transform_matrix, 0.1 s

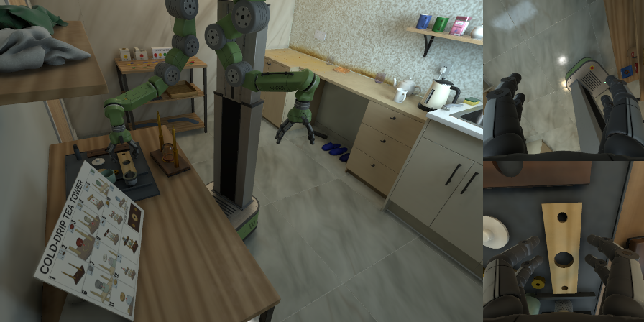R 485 -211 33, 0 0 -100, -93 38 0, 73, tips 18 -45 146, 18 45 146, -18 44 146, -18 -44 147. L 54 464 237, 0 0 -100, 67 -74 0, 126, tips 18 74 147, 18 -74 147, -18 -74 147, -18 74 147. Base. Camera 986 881 791, -66 -49 -57, -63 77 7
right matrix: -0.379 -0.925 0.000 0.485 -0.925 0.379 0.001 -0.211 0.000 0.000 -1.000 0.033; gripper: 0.073; thumb: 0.018 -0.045 0.146; index: 0.018 0.045 0.146; middle: -0.018 0.044 0.146; ring: -0.018 -0.044 0.147
left matrix: 0.739 0.673 -0.001 0.054 0.673 -0.739 -0.001 0.464 -0.002 0.000 -1.000 0.237; gripper: 0.126; thumb: 0.018 0.074 0.147; index: 0.018 -0.074 0.147; middle: -0.018 -0.074 0.147; ring: -0.018 0.074 0.147
base: 0.000 0.000 0.000

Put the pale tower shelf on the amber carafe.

right matrix: -0.379 -0.926 0.004 0.485 -0.926 0.379 0.000 -0.211 -0.002 -0.004 -1.000 0.023; gripper: 0.074; thumb: 0.018 -0.044 0.146; middle: -0.018 0.045 0.146; ring: -0.018 -0.045 0.147
left matrix: 0.740 0.673 -0.001 0.053 0.673 -0.740 -0.002 0.464 -0.002 0.001 -1.000 0.237
